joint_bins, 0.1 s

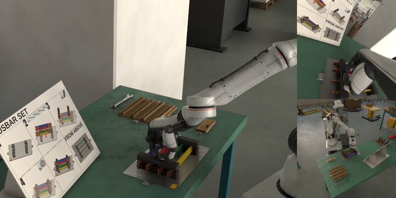R joints -58 -1 124 -66 57 81, 422 347 918, 7 0 -100, 99 -10 7, 0, tips 24 52 154, 26 79 157, 9 62 98, -14 57 87, -30 56 78. Torso joints 413. Base. Camera -545 1387 1772, 64 -65 -41, -70 -72 4

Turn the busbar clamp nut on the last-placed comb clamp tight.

125 142 112 128 160 140 0 128 129 128 128 127 128 128 128 127 128 128 127 128 128 128 128 128 128 128
